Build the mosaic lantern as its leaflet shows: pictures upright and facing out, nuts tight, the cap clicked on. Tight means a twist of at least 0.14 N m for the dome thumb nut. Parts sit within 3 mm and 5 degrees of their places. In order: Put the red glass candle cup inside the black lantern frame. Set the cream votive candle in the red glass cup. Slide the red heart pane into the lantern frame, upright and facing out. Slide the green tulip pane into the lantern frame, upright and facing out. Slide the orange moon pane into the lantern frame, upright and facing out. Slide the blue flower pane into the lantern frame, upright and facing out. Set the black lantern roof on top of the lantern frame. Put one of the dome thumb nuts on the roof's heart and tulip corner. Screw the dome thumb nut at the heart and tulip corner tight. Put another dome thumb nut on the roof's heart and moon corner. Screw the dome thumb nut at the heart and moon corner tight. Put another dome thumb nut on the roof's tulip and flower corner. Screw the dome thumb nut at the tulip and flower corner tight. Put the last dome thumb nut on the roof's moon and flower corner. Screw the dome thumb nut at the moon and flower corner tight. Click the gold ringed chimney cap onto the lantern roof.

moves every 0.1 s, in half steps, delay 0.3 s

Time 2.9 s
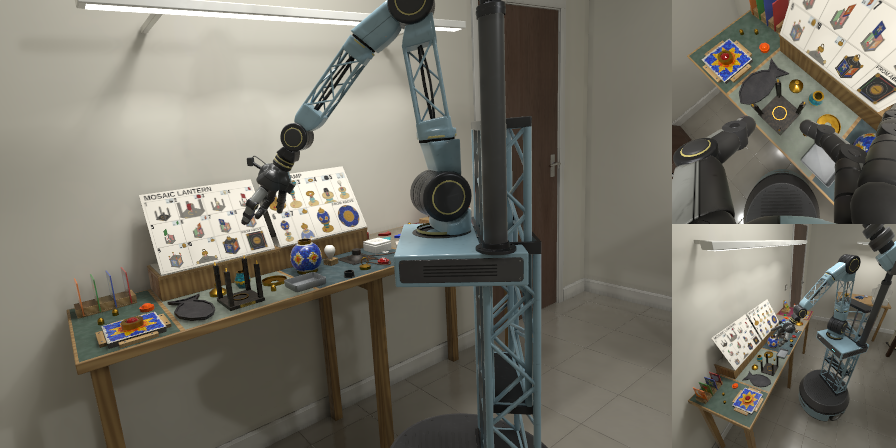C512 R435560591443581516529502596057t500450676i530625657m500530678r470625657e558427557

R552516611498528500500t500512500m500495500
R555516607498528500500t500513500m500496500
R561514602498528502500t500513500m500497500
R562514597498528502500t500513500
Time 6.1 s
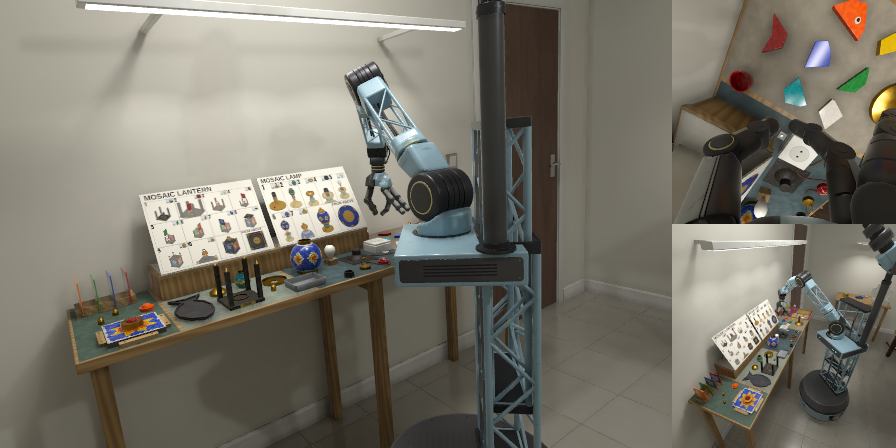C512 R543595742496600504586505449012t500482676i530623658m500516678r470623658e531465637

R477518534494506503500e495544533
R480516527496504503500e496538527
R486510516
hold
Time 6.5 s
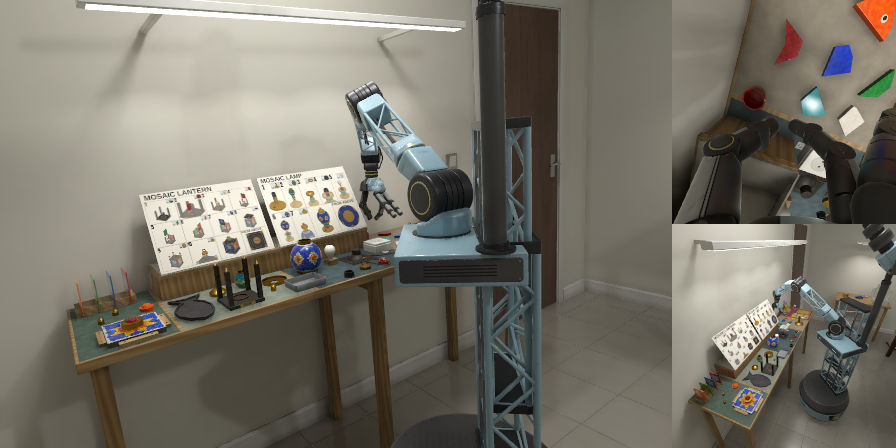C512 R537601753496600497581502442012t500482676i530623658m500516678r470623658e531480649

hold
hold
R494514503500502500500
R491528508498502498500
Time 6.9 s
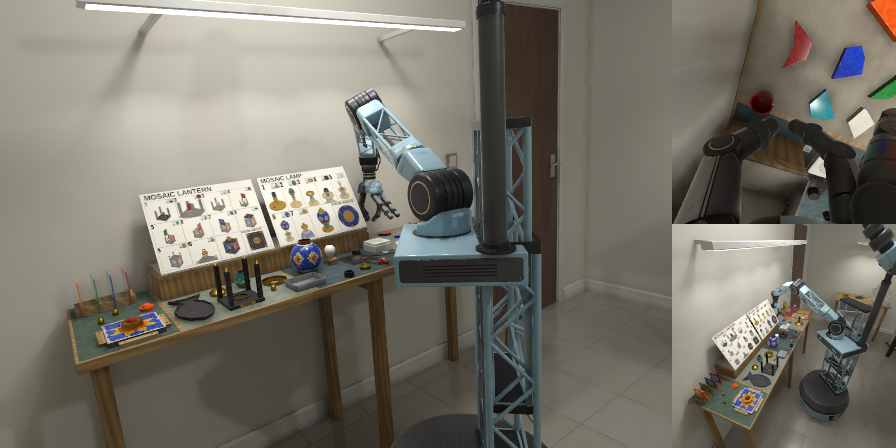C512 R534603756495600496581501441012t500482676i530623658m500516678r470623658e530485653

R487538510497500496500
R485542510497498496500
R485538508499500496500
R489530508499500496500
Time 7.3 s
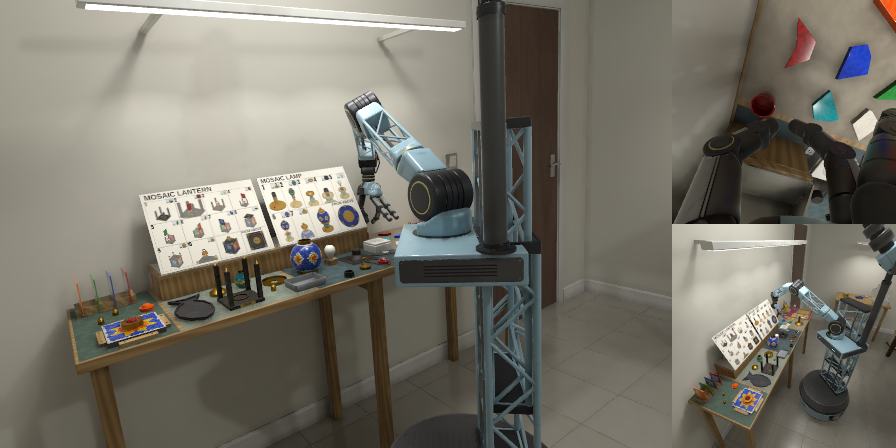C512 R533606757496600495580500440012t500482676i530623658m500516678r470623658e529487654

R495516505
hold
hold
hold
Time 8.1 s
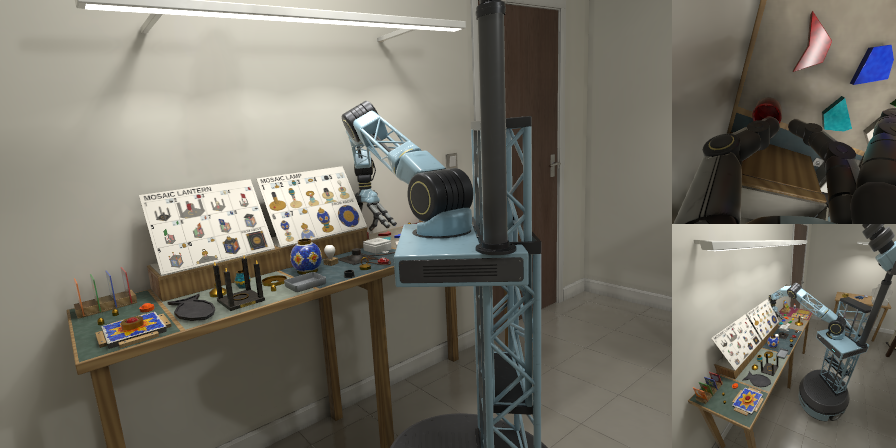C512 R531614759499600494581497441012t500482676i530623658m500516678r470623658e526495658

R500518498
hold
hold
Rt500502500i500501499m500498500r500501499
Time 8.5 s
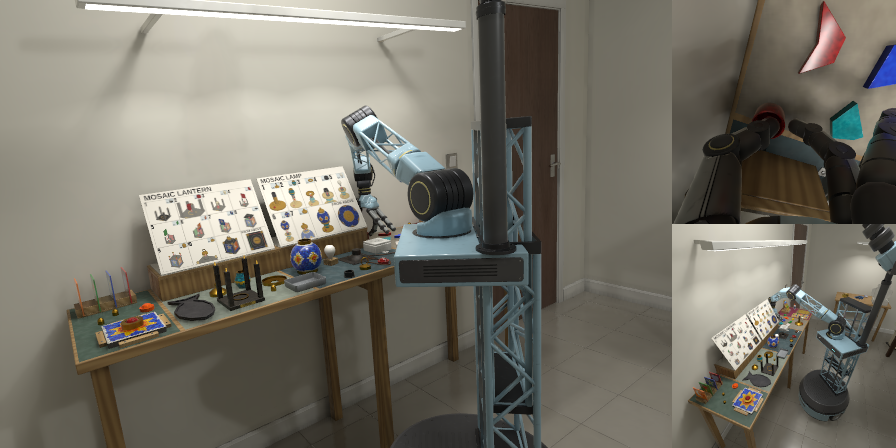C512 R530621759499600494581497441012t500482676i530623658m500516678r470623658e526499660

R500500500t500505500m500495500
hold
Rt500505500i500502498m500495500r500502498
Rt500505500m500495500
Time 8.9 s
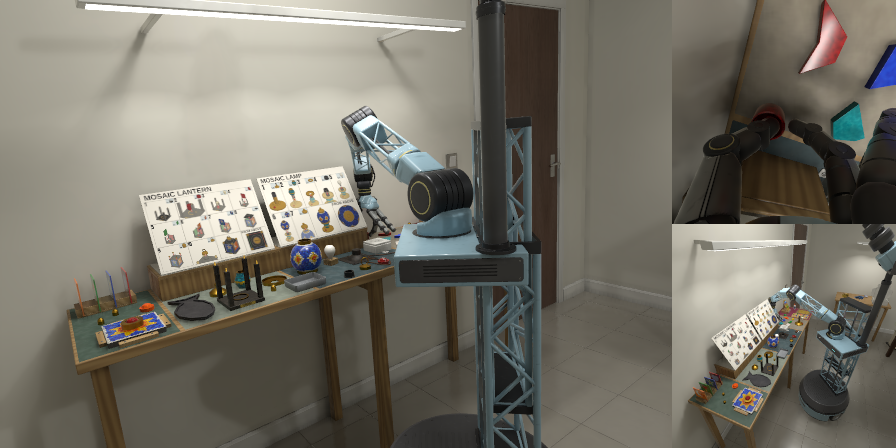C512 R530621759499600494581497441010t500482676i530623659m500516678r470623659e526499660

Rt500505500m500495500
Rt500504498i500502498m500495497r500502498
Rt500507496i500498501m500488494r500498501
Rt500510494i500494505m500483491r500494505
Ri500492506r500492506
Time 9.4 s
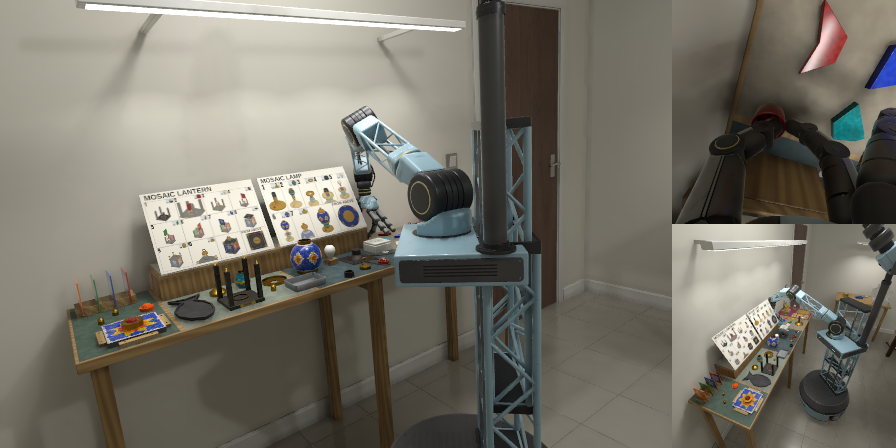C512 R530621759499600494581497441000t500487676i530622659m500511679r470622659e526499660

Rt500511495i500494505m500483492r500494505
Rt500510496i500495503r500495503
Ri500498501r500498501
R500496498i500498501r500498501
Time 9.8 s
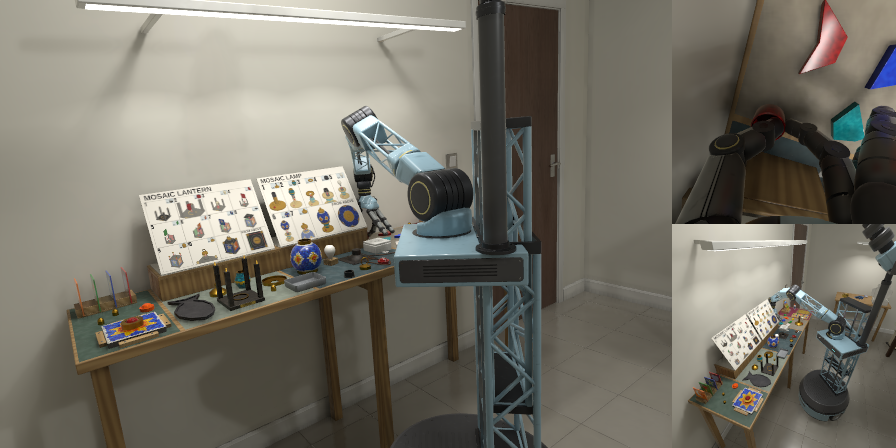C512 R530621759499600494581497441000t500488675i530614666m500509677r470614666e526499660

R505484495i500494503r500494503
R511470494
R517462491i500494504r500494504
R520460487i500493503r500493503
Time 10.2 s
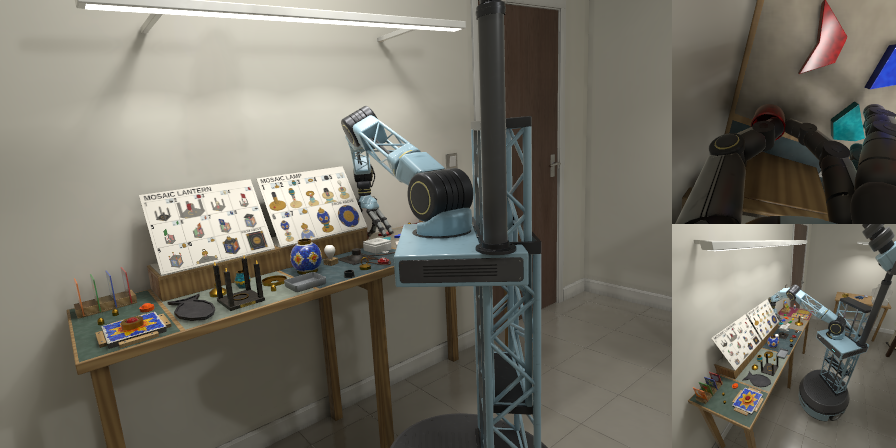C512 R530621759499600494581497441000t500488675i530609669m500509677r470609669e526499660

R525454482
R532448473i500497501r500497501
R540436459498498498500i500496502r500496502
R547426442497496496500
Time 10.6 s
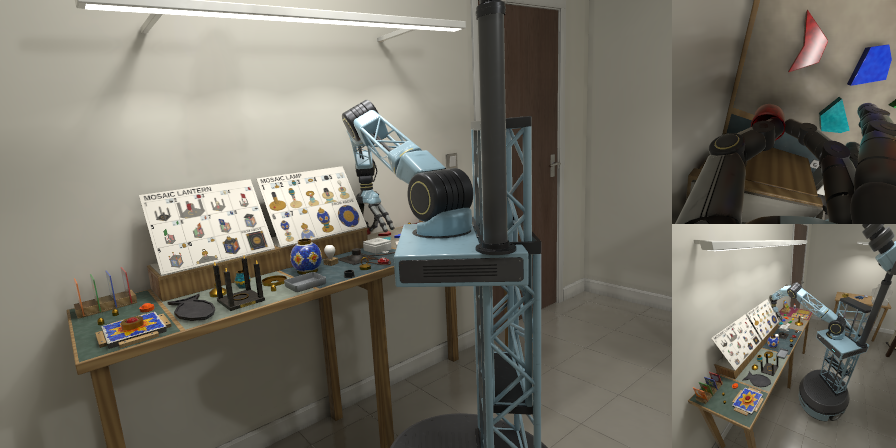C512 R533614757499600494581497441000t500488675i530602673m500509677r470602673e527493657

R551426425497494496500
R549430411498492498500
R543440402498492498500
R536448395498490498500
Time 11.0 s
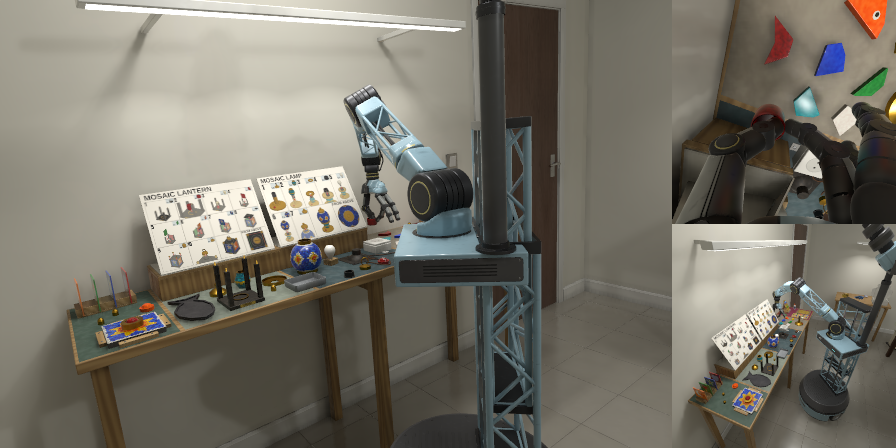C512 R541601749500600494581496442000t500488675i530596676m500509677r470596676e529480649

R525456389498488498500
R508460383498484498500
R487466383498482498500e519430406
R470472385498480498500
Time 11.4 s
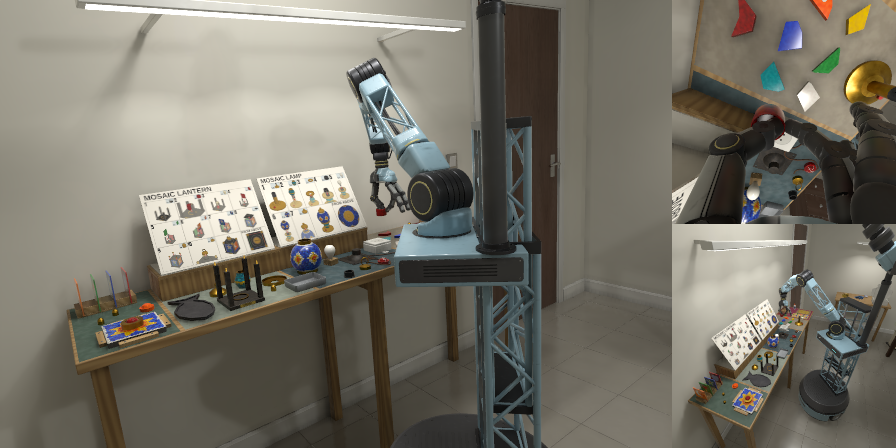C512 R550588728501600494585496447000t500488675i530595677m500509677r470595677e533461633

R454478390498480498500
R440480392496478499500
R431484396496478501500
R425488401498478500500
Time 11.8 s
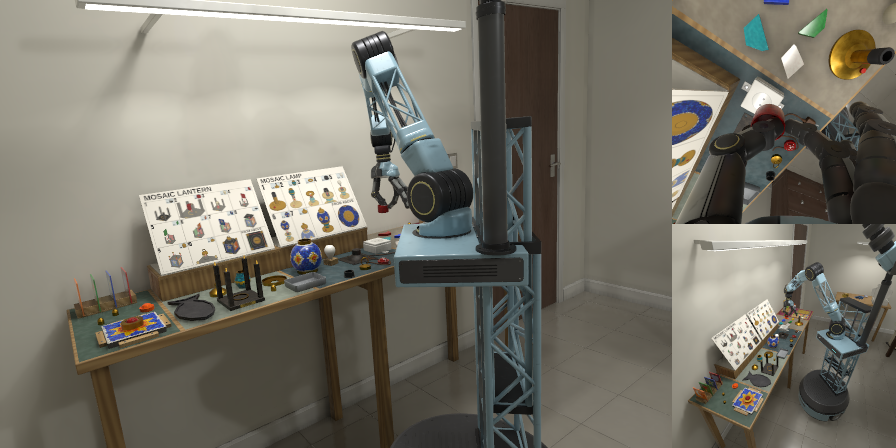C512 R549580703502600495591496459000t500488675i530595677m500509677r470595677e537445612

R418490406498478500500
R414492408498478498500
R415492412498478498500
R413492415498478500500
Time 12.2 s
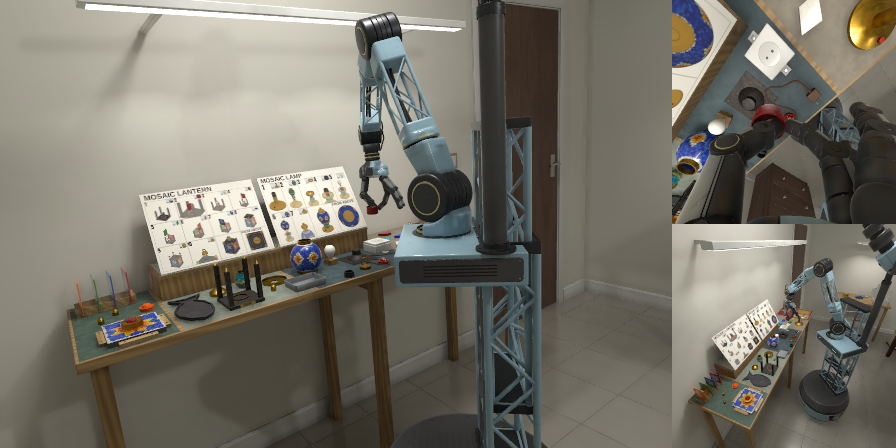C512 R535577681503600495596496474000t500488675i530595677m500509677r470595677e540436594

R410492417498478502500
R408494417498480500500
R406494420498480500500
R406494422498480500500
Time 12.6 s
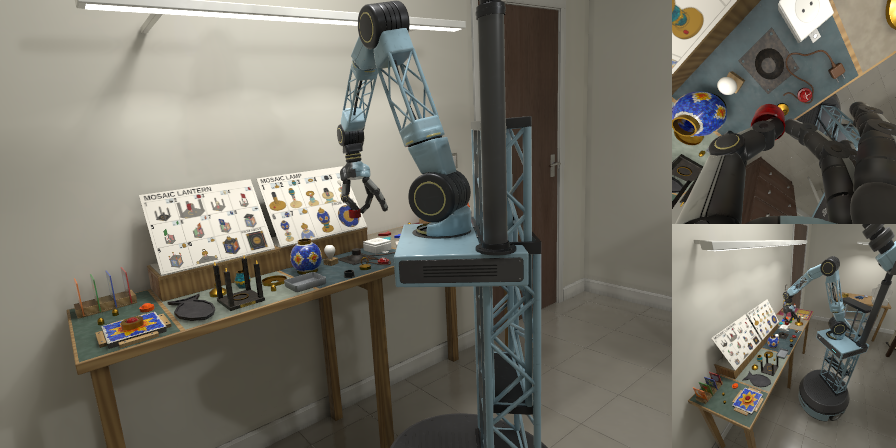C512 R516575662505600495599495490000t500488675i530595677m500509677r470595677e542432581

R405492422498482502500
R403492424498482502500
R403492426498482500500
R402492429498482500500
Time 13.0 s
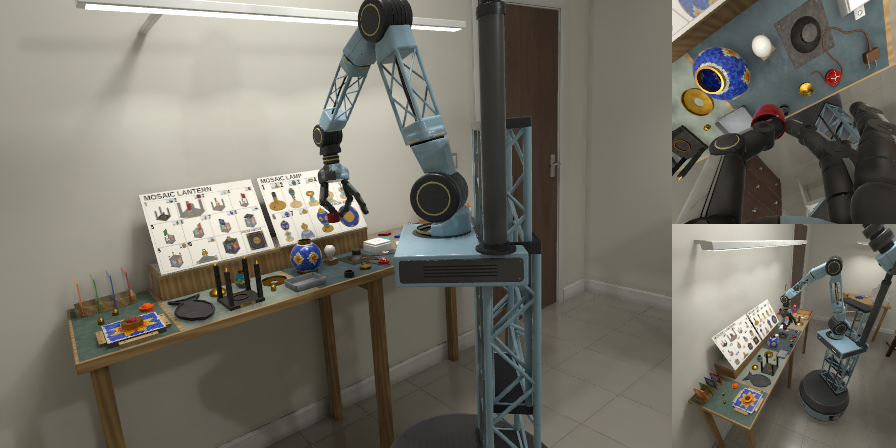C512 R496574645506600495600494505000t500488675i530595677m500509677r470595677e542431574

R400492431498482502500
R400492431500482502500
R398494431500482502500
R398494431498484502500
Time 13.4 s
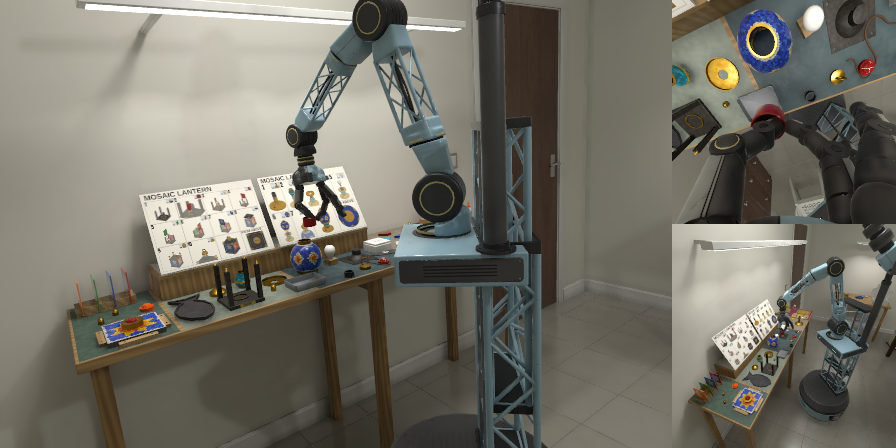C512 R475572629507600496598494519000t500488675i530595677m500509677r470595677e538431569

R398498433498484500500e451516498
R398500433498484500500
R399506435498484502500
R399512435500482502500
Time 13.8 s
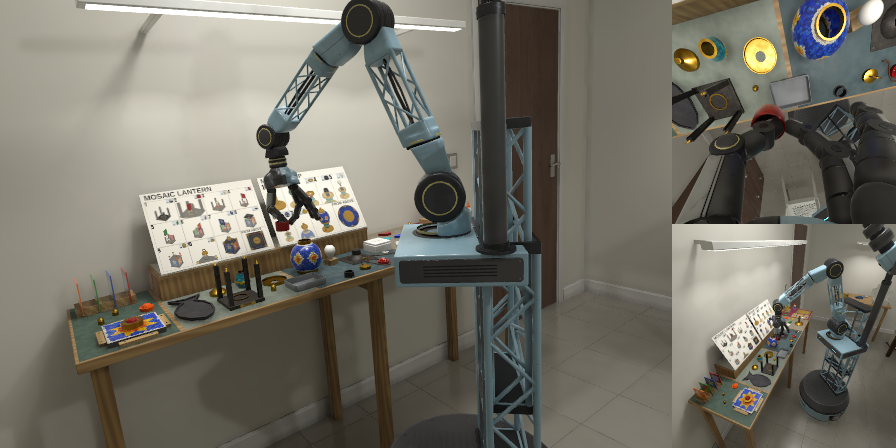C512 R453571614507600497595494531000t500488675i530595677m500509677r470595677e529434567

R403530437500484502500
R414550443498486502500
R446582464498492502500
R480606487500496502500
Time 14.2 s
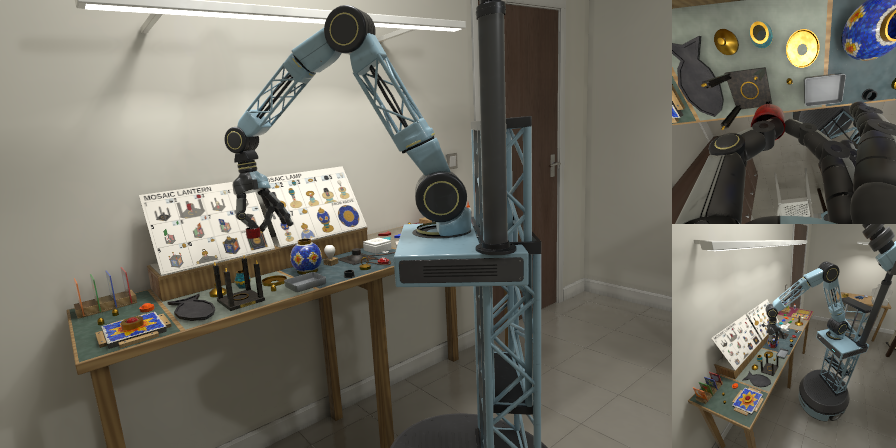C512 R431572600508600498590494543000t500488675i530595677m500509677r470595677e516439565

R498610500
R502596502
R502572502
R502548502
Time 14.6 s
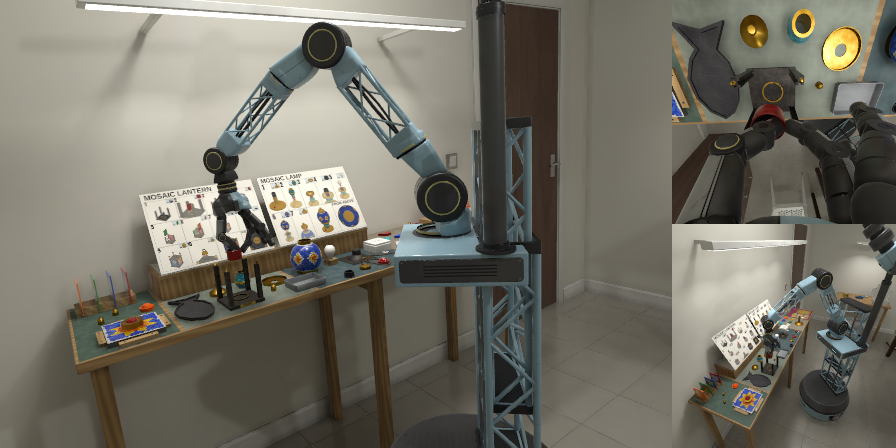C512 R419588591508600498587494550000t500488675i530595677m500509677r470595677e500448564

R502524502
hold
hold
hold
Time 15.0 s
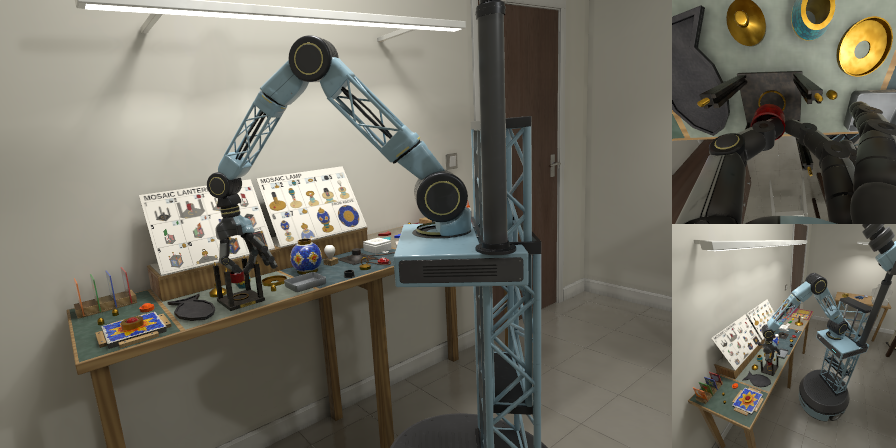C512 R419605591508600498587494550000t500488675i530595677m500509677r470595677e492454566

R500512500
R500524500498500500500
R500530500e486514514
R502530500e485514510
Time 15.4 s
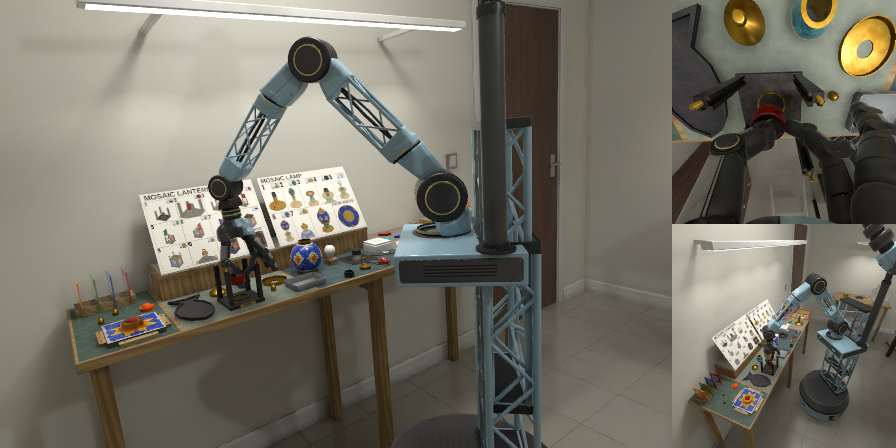C512 R419606591507600498587495550000t500488675i530595677m500509677r470595677e492454566

R502530500e485514506
R500528500e485514504
R500528502e485514504
R500524500e486512504
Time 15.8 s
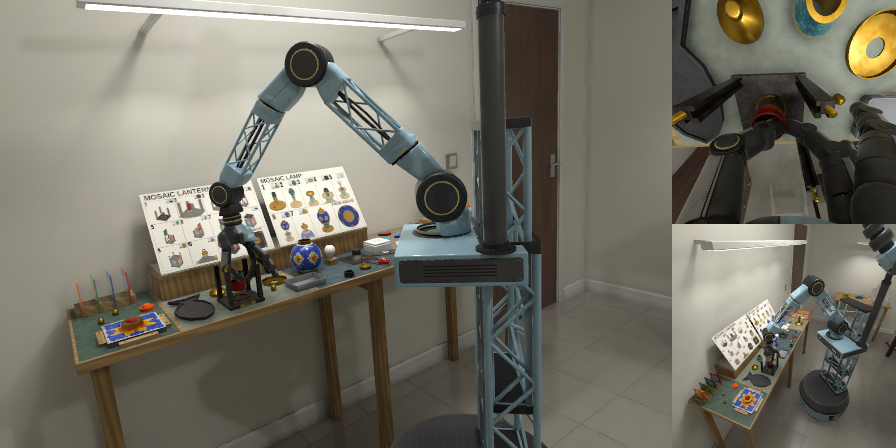C512 R419612591507600497587495550000t500488675i530595677m500509677r470595677e489457568

R500514500
hold
hold
hold
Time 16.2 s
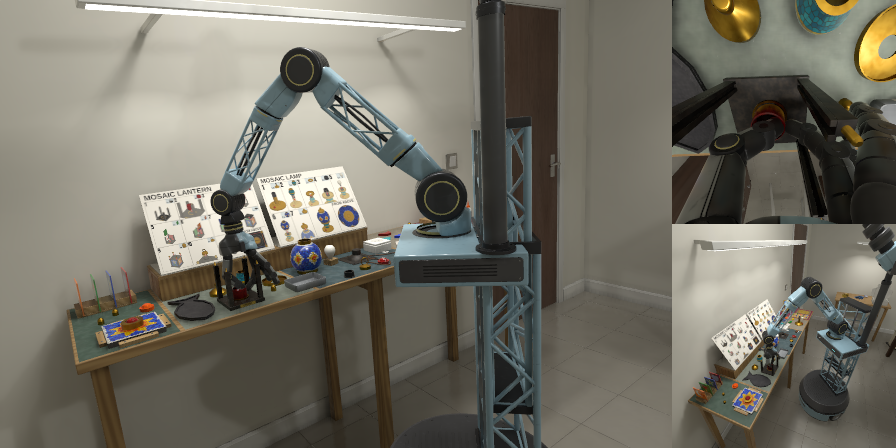C512 R419618591507600497587495550000t500488675i530595677m500509677r470595677e485460569

Rt500505498m500492497
Rt500499500m500499500
Rm500501500
Rt500499500
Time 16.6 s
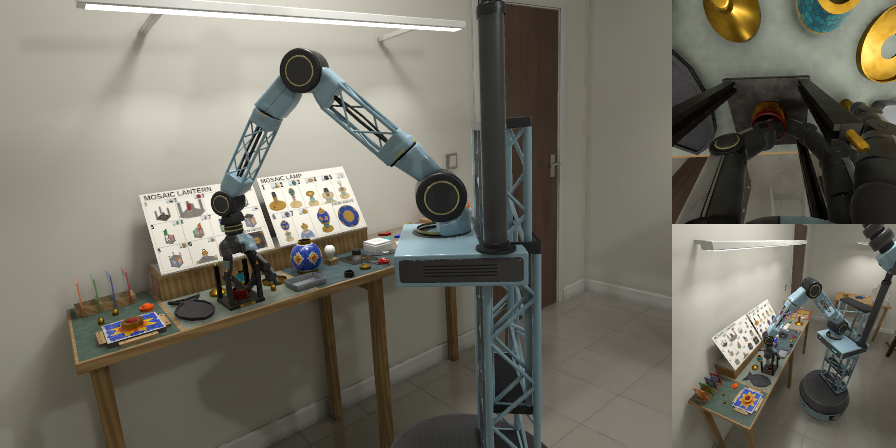C512 R419618591507600497587495550000t500489675i530595677m500509677r470595677e485460569

Rt500499500m500501500
Rm500501500
Rt500496500m500504500
Rt500495500
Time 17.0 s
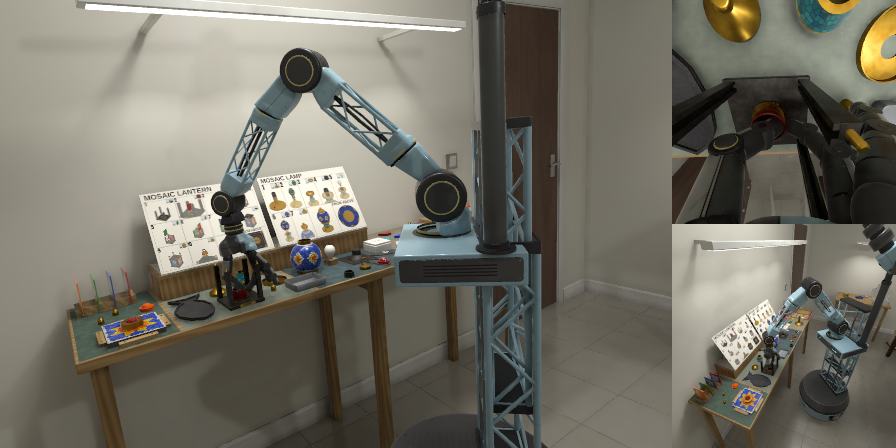C512 R419618591507600497587495550001t500487675i530595677m500511678r470595677e485460569

hold
Rt500498500i500514493m500502500r500514493
Rt500499500i500519490m500502500r500519490
Ri500518489r500518489
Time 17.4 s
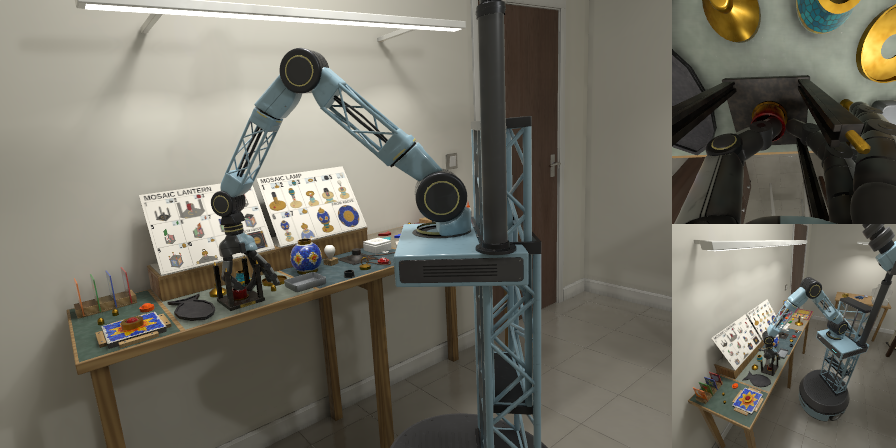C512 R419618591507600497587495550006t500484676i530595677m500513678r470595677e485460569

R500490500i500513491r500513491
R500472500i500510492r500510492
R500452500i500511491r500511491
R500438500
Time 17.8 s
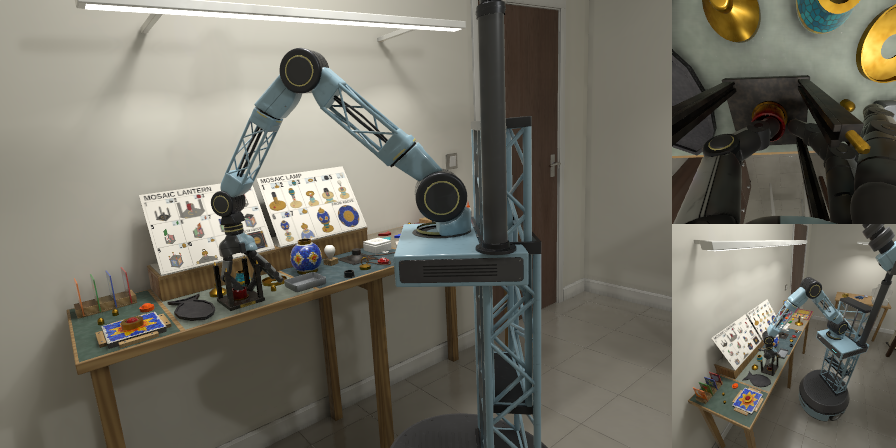C512 R419618591507600497587495550011t500482676i530611668m500516678r470611668e485460569

R502434500t500496500m500504500
R500434500t500492500m500507500
R502430502t500489500m500511500
R505424507502502500500t500488500m500512500
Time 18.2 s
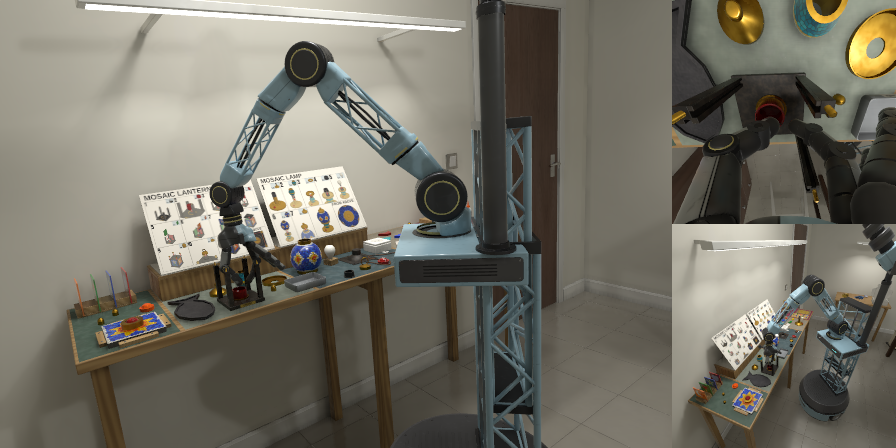C512 R419609591507600497587495550011t500482676i530622659m500516678r470622659e490455567

R518420521505502505500t500488500m500512500
R538418545510504513500t500491500m500509500
R557428566515506520500
R569448578518508525500
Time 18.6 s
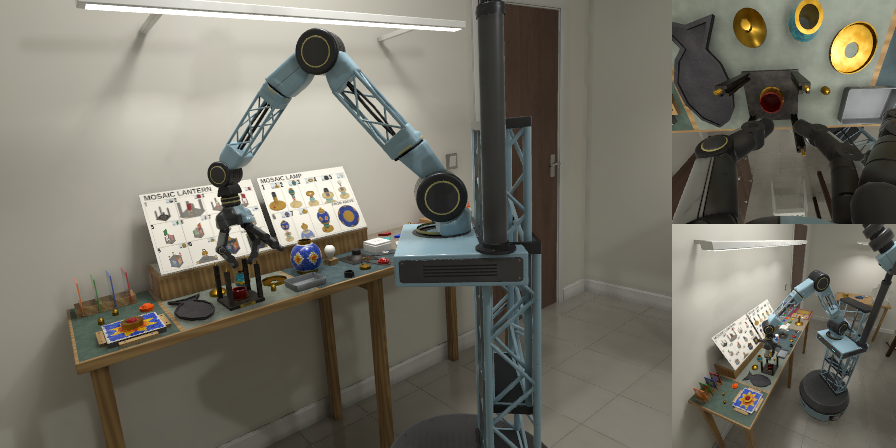C512 R419594592506600498587495549030t500473676i530624657m500526678r470624657e499449565

R574468585518508525500
R577482591519510527500
R581488590519510527500
R585492588518510523500
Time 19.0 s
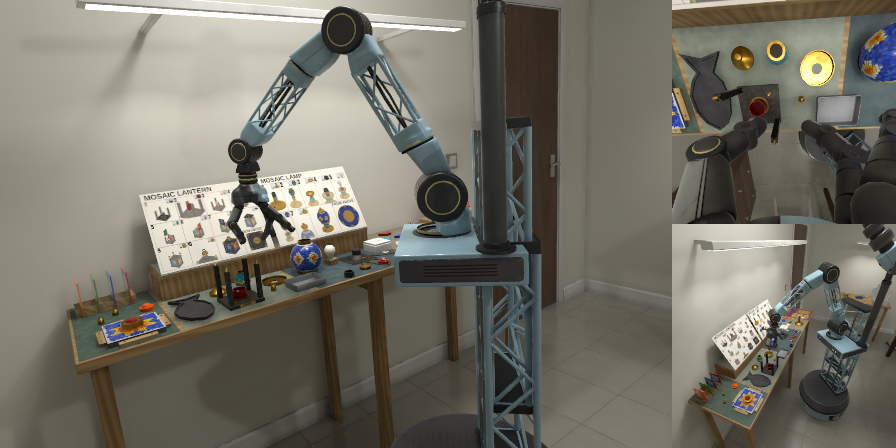C512 R430579605492599508589503545047t500464676i530624657m500534678r470624657e519437563

R585496586517512520500
R587500585517512516500
R590498581514512514500
R592500579512514510500
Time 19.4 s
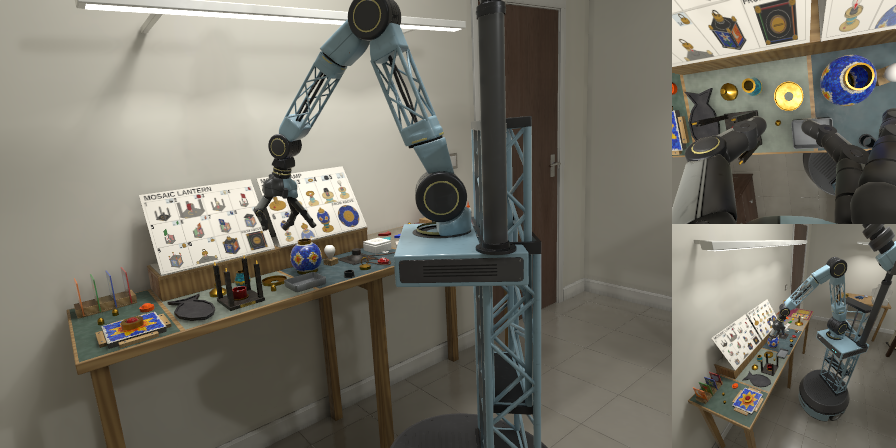C512 R447575624474594521590515541048t500464676i530624657m500535678r470624657e536431564

R589502573509514507500
R575502563507512503500
R568502556507512503500
R567502552506512501500
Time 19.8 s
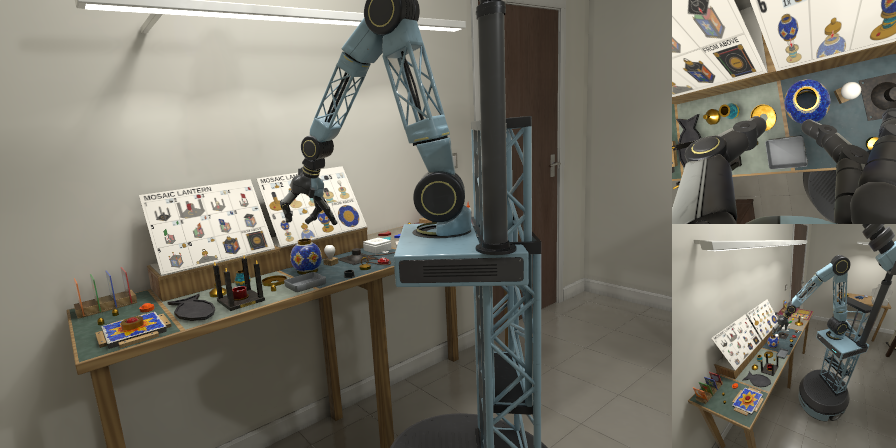C512 R466575642467588533591522534048t500464676i530624657m500535678r470624657e547428566

R569502552506512501500
R569502552504512501500
R567504550504512499500
R566504548504512497500
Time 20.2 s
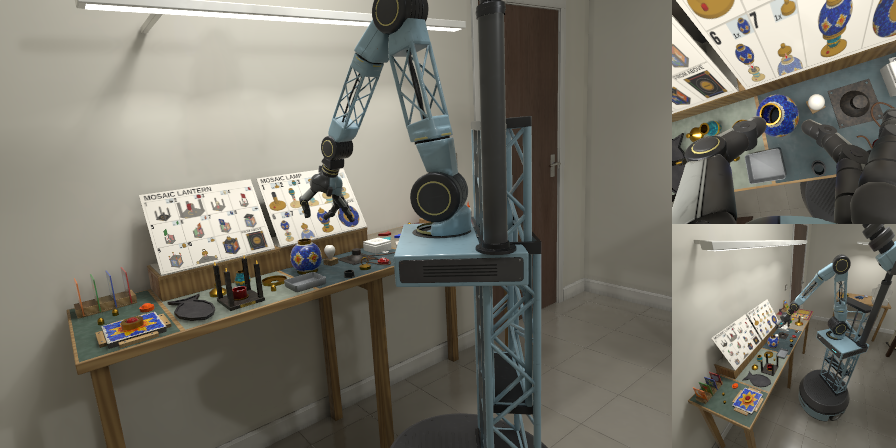C512 R481575654468586540593523527048t500464676i530624657m500535678r470624657e553428568

R559502541504510497500
R557502538504510497500
R559504539502510500500
R559504539502510498500
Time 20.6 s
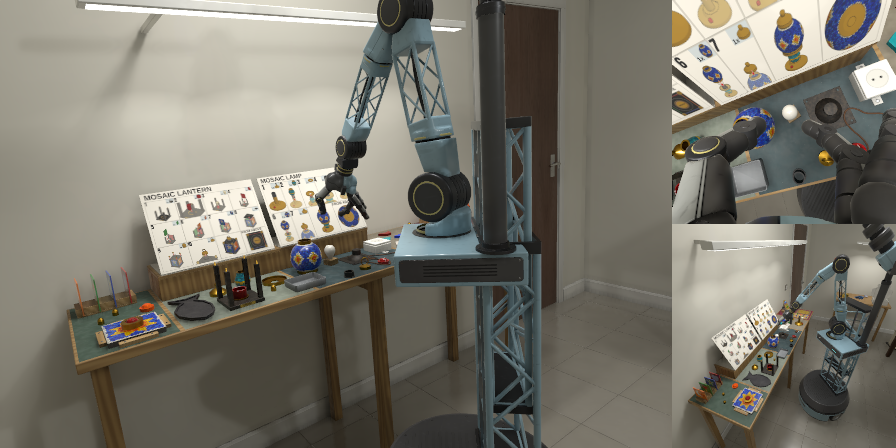C512 R495575664471584545595522520048t500464676i530624657m500535678r470624657e556428570

R570504546504512497500
R565502542504510497500
R559502537502510498500
R558502535502510498500
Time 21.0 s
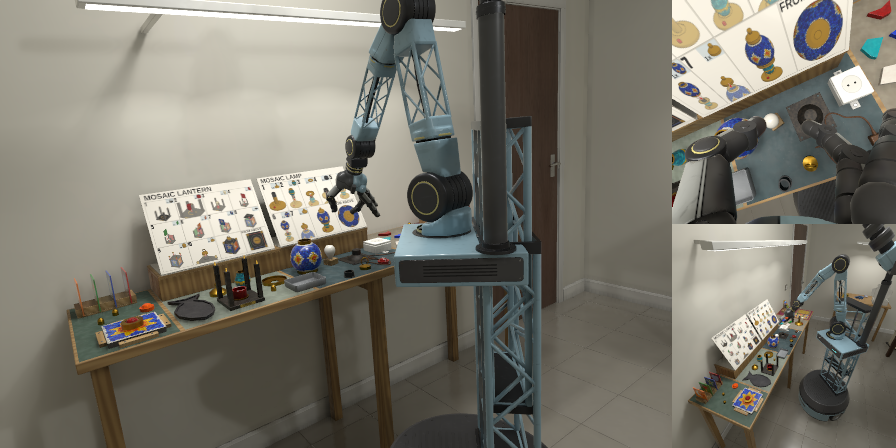C512 R507575671475584548597521514048t500464676i530624657m500535678r470624657e558428572

R563502537502510498500
R571502541500512498500
R580502546500514498500e514504524
R591502552498514498500e512506526
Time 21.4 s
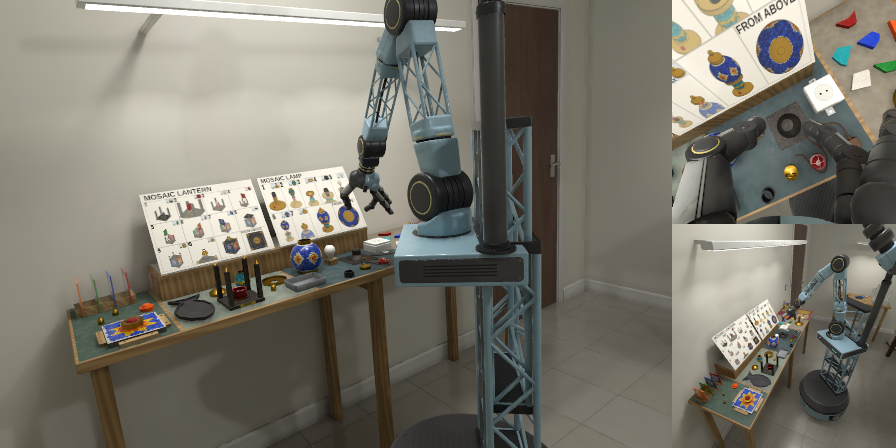C512 R520576680480584551598519507048t500464676i530624657m500535678r470624657e560428576

R600500553496516499500e509506529
R619500560496518499500e505508534
R619502558493516497500e504510538
R609502551489516496500e498510539
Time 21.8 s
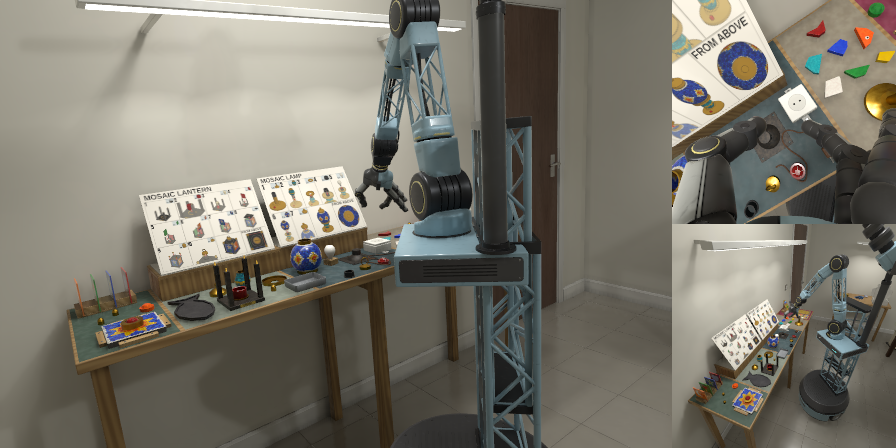C512 R535576688485584552598518499048t500464676i530624657m500535678r470624657e564429580

R611498549487518496500
R613500547485518496500
R614498543483518497500
R614498541479518495500
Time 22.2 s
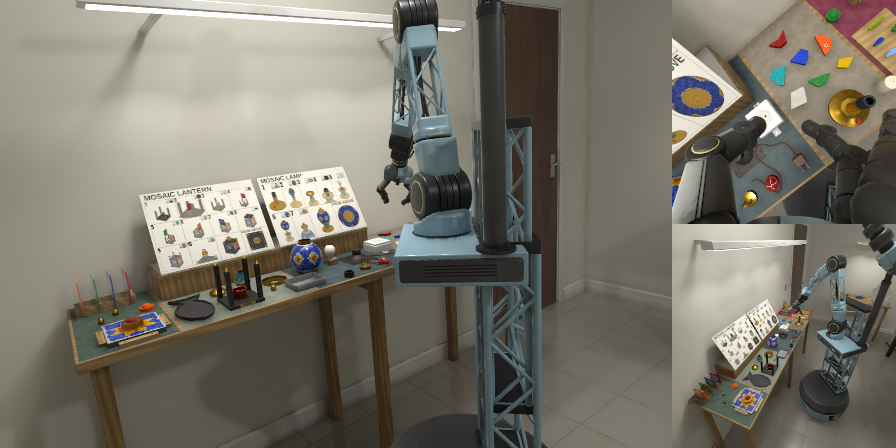C512 R560576701493587548598516485048t500464676i530624657m500535678r470624657e565431588

R614500539477518496500
R614504539477518494500
R615508536477518494500
R611520537477518494500
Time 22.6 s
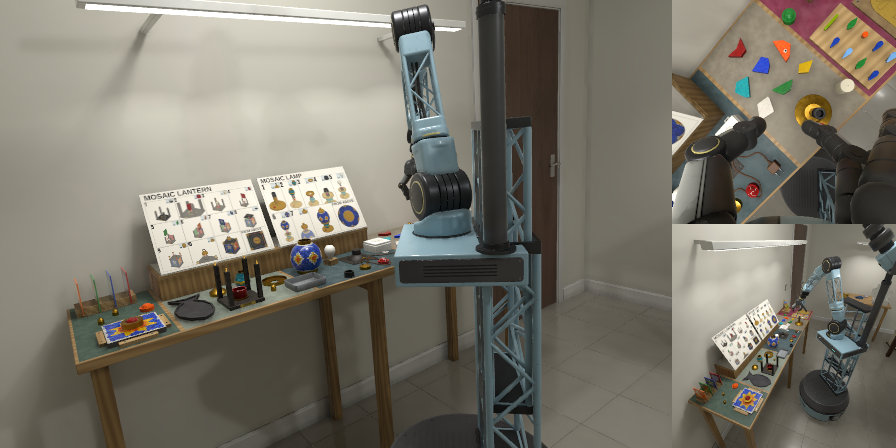C512 R585576710500593537595512471048t500464676i530624657m500535678r470624657e564434600

R607536536476518492500
R586560529481514493500e513562595
R556588519489508496500
R530602509495504497500
